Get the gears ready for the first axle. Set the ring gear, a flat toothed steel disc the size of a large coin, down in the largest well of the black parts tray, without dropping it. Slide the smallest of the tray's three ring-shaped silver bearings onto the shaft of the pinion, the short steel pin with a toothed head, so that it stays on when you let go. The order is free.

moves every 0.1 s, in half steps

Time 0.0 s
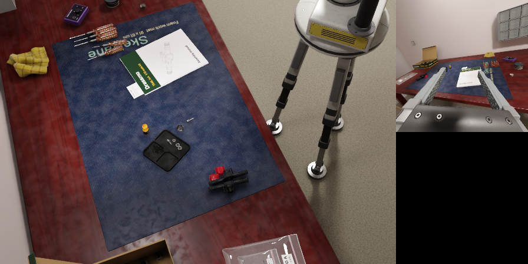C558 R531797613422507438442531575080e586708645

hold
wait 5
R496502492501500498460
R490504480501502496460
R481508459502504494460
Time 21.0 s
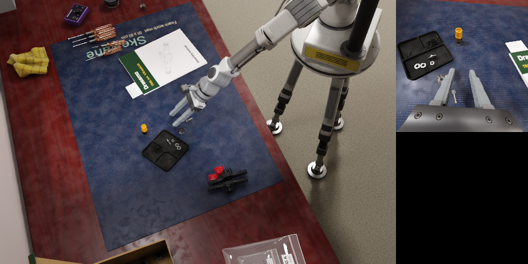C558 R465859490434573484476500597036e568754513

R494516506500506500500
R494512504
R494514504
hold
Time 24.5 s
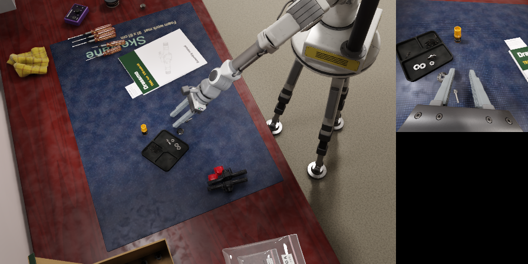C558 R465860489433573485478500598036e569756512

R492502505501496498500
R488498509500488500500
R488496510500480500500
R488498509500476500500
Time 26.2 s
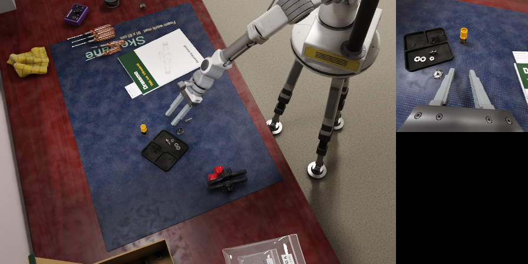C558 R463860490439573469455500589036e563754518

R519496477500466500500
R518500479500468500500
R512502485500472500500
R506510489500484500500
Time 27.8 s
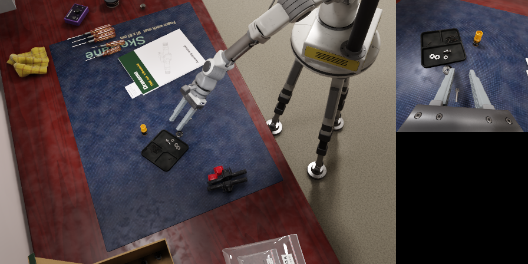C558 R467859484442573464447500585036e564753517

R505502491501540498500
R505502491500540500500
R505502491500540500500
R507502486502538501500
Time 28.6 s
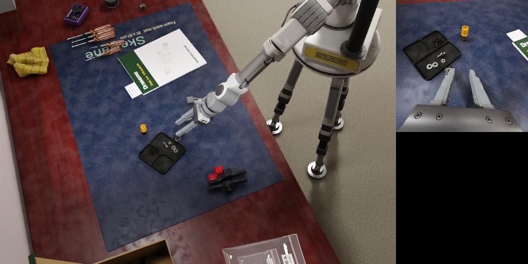C558 R469859480432573496494500600036e573758508

R509502488500538500500e483522500
R505502491500538500500e478528503
R505502491500538500500e482536498
R505502493500538500500e477542498
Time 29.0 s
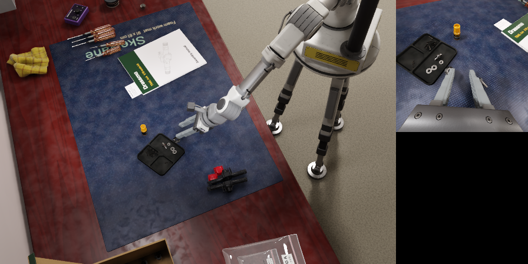C558 R471859477434573516524500597036e570763508

R504504495500536500500e475546499
R503506492500530500500
R503508492500522500500e478542503
R503514491500512500500
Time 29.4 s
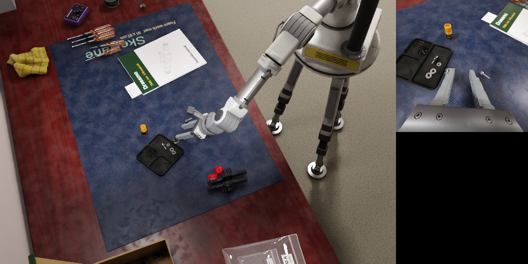C558 R472859476438573530544500590035e565771508

R500520494
R499522496
R499524496
hold
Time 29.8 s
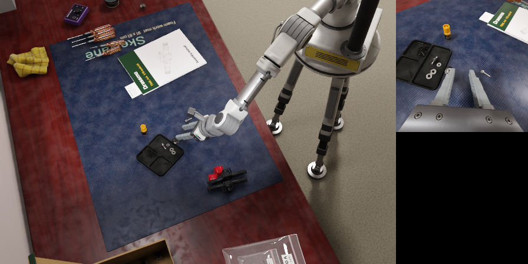C558 R472859476438572532547501588035e565773508

hold
R499514496
R498502495
R496484492499494496500
R495468492501490498500
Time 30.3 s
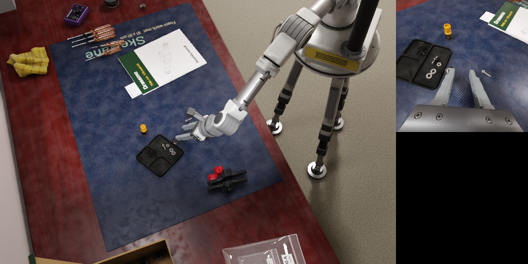C558 R472858475439573531546500589036e565772509

R493468495500478500497
R495484496500468500500
R496494494500462500500
R496496492499460502500
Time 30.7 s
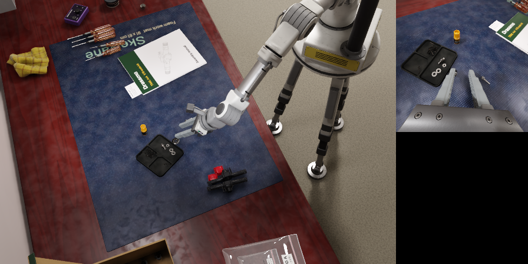C558 R471854474434573519528500596033e566762511

R496498494499460502500
R496498494499460502500
R494500494500460500500
R496500492499460502500
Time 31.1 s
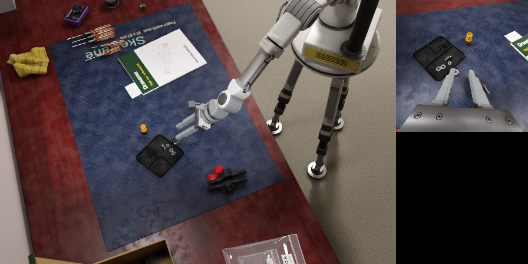C558 R470854473430572500500501600033e568755513

R495500492499460502500
R497500490499460502500
R494500494499460502500
R498500495500460500500e526512475
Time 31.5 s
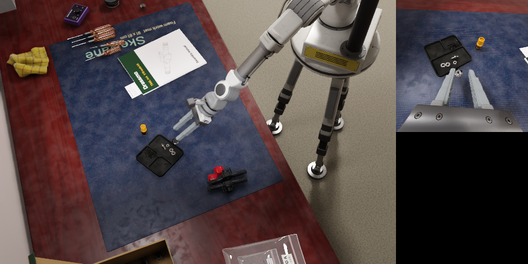C558 R469854471432571480473501596033e570753513

R498502493500460500500e525522473
R496502494499460502500
R497500490499460502500
R498500493499460502500
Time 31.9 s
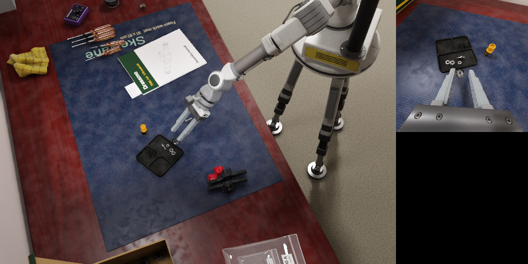C558 R469854470440571462447500585033e574757508

R497500497499462502500
R498502495499462502500
R496502494499466502500
R496504492500474500500
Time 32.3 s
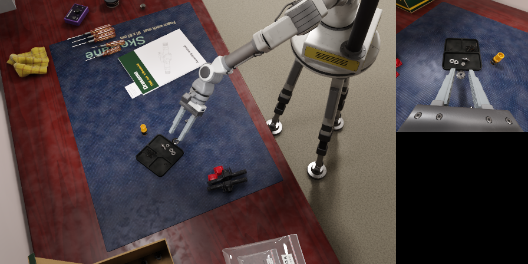C558 R468854469451570448427500569033e568759511

R495510492500486500500e484520503
R493516491498494499500
R496516494
R496506499
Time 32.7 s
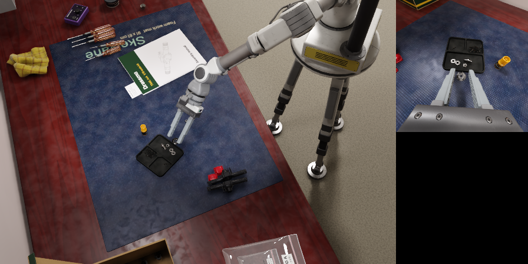C558 R467857467454570444423500564033e565763512

hold
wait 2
R501504498
R503508499
R503510499
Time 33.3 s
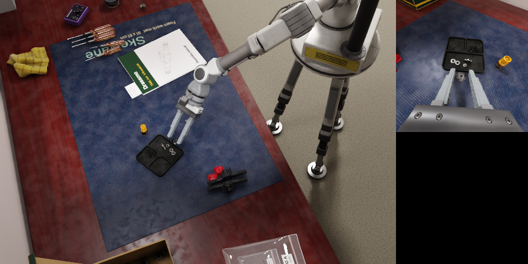C558 R467857467454569444423500564033e565763512

R502512501
R500512500
R500512500
R500512500
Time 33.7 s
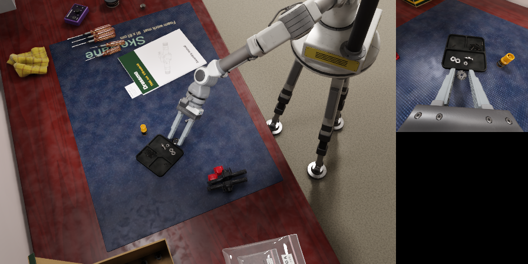C558 R467860467454569444423500564033e565765511

R500512500
R500500500
hold
hold
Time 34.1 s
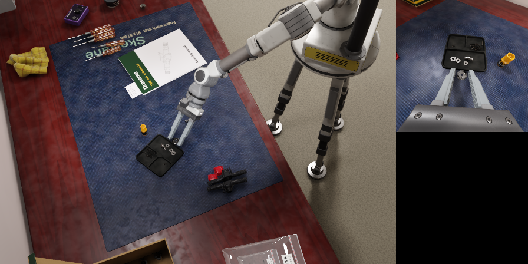C558 R467860467454569444423500564033e564765512

hold
hold
hold
R500500500500500500467
hold
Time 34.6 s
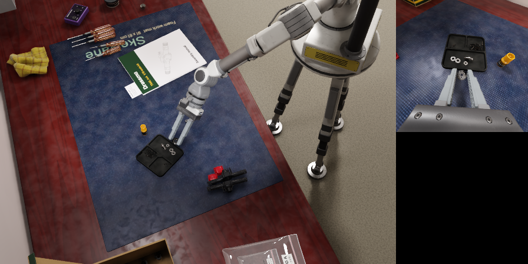C558 R467860467454569444423500564025e564765512

hold
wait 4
Re492492510
Re484484520
Re480480525
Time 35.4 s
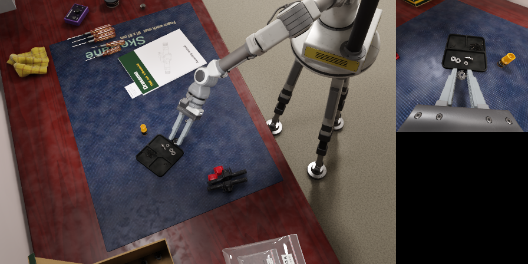C558 R467860467454569444423500564024e563763513

R502492501
R501482503
R499472502500504500500
R495466502500510500500
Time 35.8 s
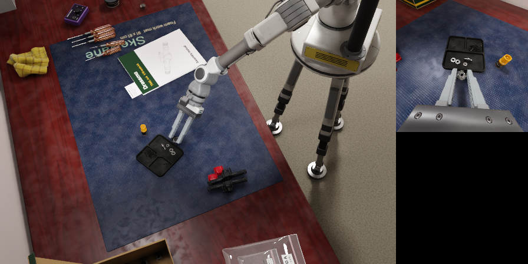C558 R467858468454569444423500564024e562759516

R491472501500522500500
R487486502500532500500
R484496498500538500500
R481498500502540501500
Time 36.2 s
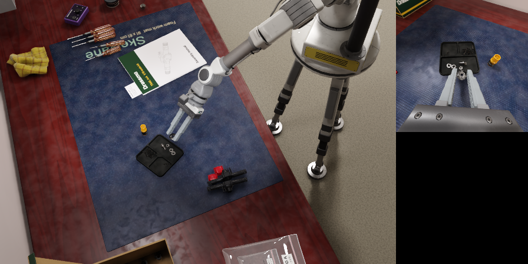C558 R465853468446569453435500576024e565756515

R484500498502536501500
R485500499500530500500
R485502499500526500500
R484498498500526500500e443492558
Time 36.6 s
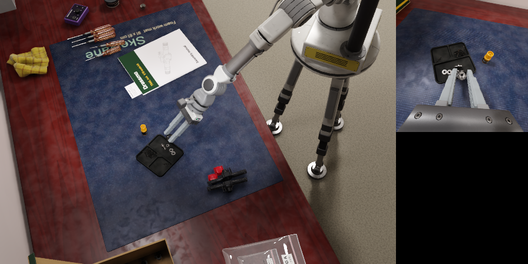C558 R462853468435570469456500590024e562756518

R480494497499532502500e450506546
R480494497500538500500e470522519
R480498497500540500500e485536495
R482500498500540500500
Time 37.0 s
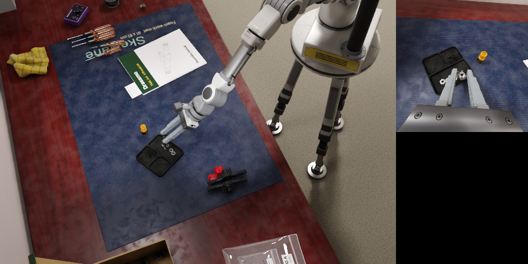C558 R458852467430570485480500598024e555759523

R483500500500540500500
R485502499500542500500
R487502500500540500500
R488502498499536502500
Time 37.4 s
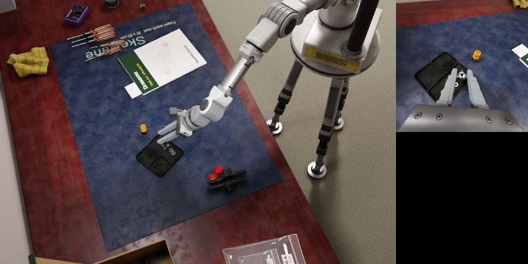C558 R454852467429570506508500600024e554772519

R488502498499530502500
R485506499500520500500
R485512501502510501500
R487512502
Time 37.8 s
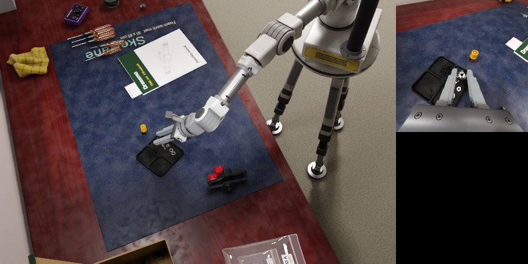C558 R452854467430570517523500597024e553788516

R492510499
hold
R498502499
hold
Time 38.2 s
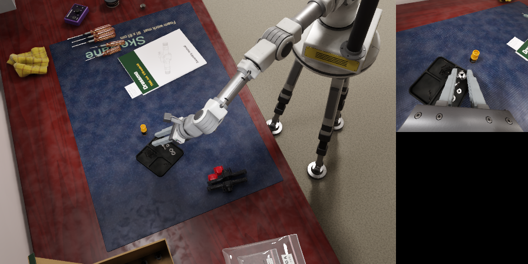C558 R451855467430569517524500597024e553792516

hold
R500506500
R499514502
R499518502
R500514500
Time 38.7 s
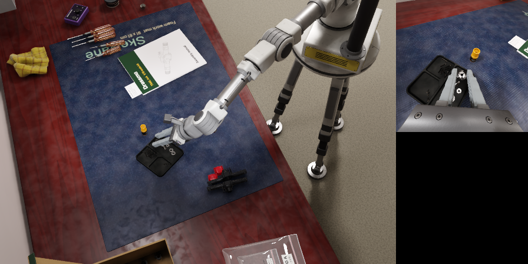C558 R451857467430569517523500597024e553794516

R500510500
R500508500
R500506500
hold
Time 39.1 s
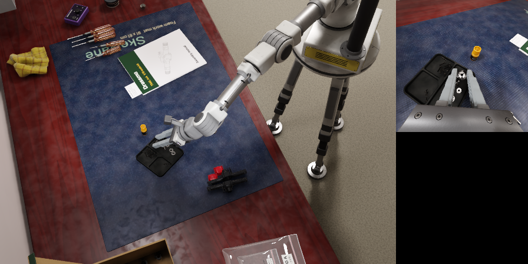C558 R451859467430569517523500597024e553796516

hold
R500502500500500500510
R500502500500500500503
hold
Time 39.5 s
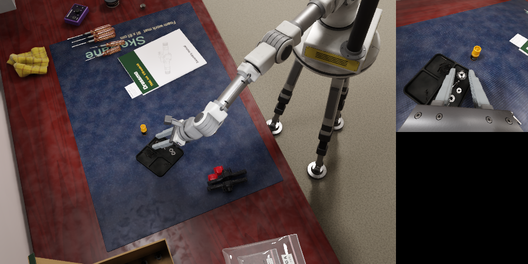C558 R451859467430569517523500597029e553796516

hold
hold
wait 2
R500492500
R500484500
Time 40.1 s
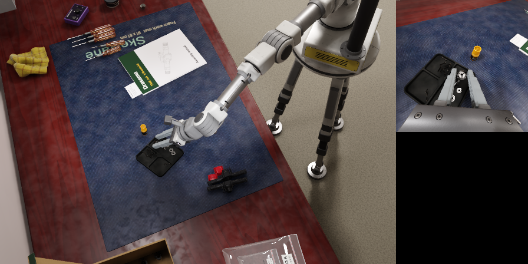C558 R451859467430569517523500597027e553796516

R505470504500496500500
R510466508500492500500
R519472518500484500500
R526490522500476500500
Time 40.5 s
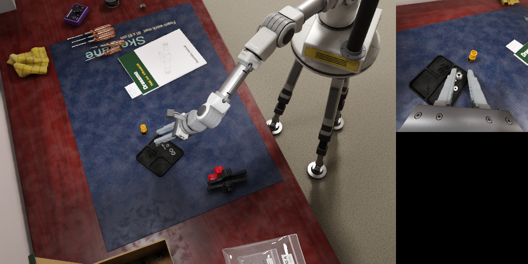C558 R453853469428569512516500599027e553778518

R534496529499468502500
R542500532499464502500e535396510
R547502534500464500500e544412501
R547502536500464500491e556432486
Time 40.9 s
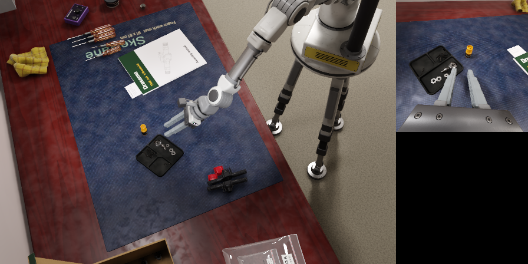C558 R461852475426567493491500600025e559757520

R539502533500468500500e544452490
R533504527501476498500e519466505
R527508527501482498500e488468534
R526504522500480500500e466466558
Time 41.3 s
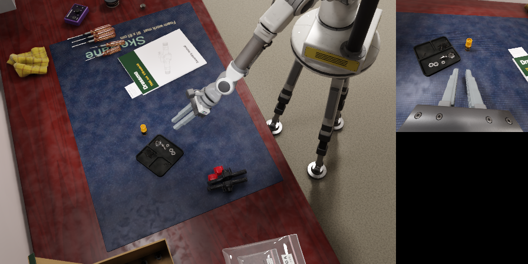C558 R468853481429568481475500597018e564748521

R529504525500474500500
R537498526499466502500
R539498529499464502500
R536498524499464502500e444484614
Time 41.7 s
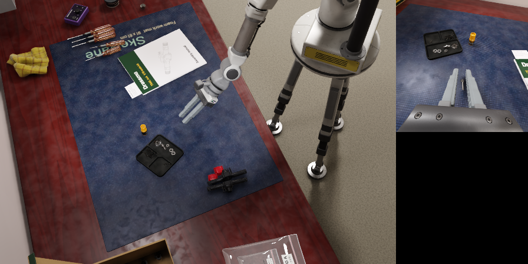C558 R475853486434567466454500589018e554741540

R529504519499470502500e453496596
R520506516497478501500e463504574
R512512509498486499500e473512546
R503516503500494500500e480516525
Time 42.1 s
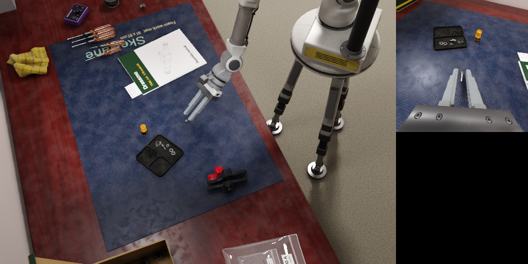C558 R479855489439566457443500582018e546741555

R500516500
hold
R497502501
hold
